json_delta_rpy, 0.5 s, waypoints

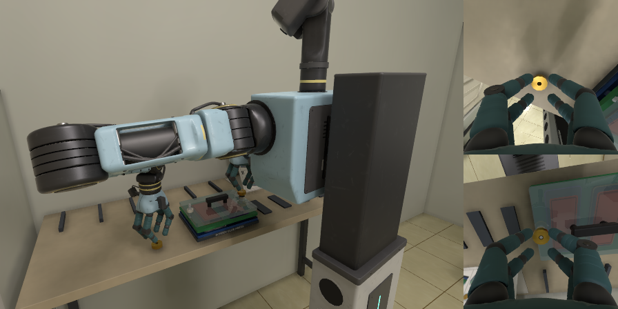R 326 4 914, 0 0 -100, 24 97 0, 22, tips 18 -19 131, 19 19 131, -19 19 131, -19 -19 131. L 319 331 846, 0 0 -100, 38 -92 0, 22, tips 18 19 131, 19 -19 131, -19 -19 131, -19 19 131. Base. Camera -347 529 1267, 78 -56 -27, -59 -81 -1

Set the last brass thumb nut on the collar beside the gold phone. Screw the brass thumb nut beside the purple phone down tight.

{"right": {"position": {"x": -0.4, "y": -0.3, "z": -23.8}, "thumb": {"thumb_x": 0.0, "thumb_y": 0.1, "thumb_z": 0.6}, "index": {"index_x": 0.0, "index_y": 0.2, "index_z": 0.3}, "middle": {"middle_x": 0.0, "middle_y": 0.0, "middle_z": 0.3}, "ring": {"ring_x": 0.0, "ring_y": 0.0, "ring_z": 0.3}}, "left": {"position": {"x": -3.7, "y": 0.7, "z": -28.9}, "thumb": {"thumb_x": -0.1, "thumb_y": 0.6, "thumb_z": 0.4}, "index": {"index_x": 0.0, "index_y": 0.1, "index_z": 0.1}, "middle": {"middle_x": 0.0, "middle_y": -0.2, "middle_z": -0.1}, "ring": {"ring_x": 0.0, "ring_y": 0.2, "ring_z": -0.2}}, "base": {"forward": 0.0, "left": 0.2, "turn_left": 0.0}}
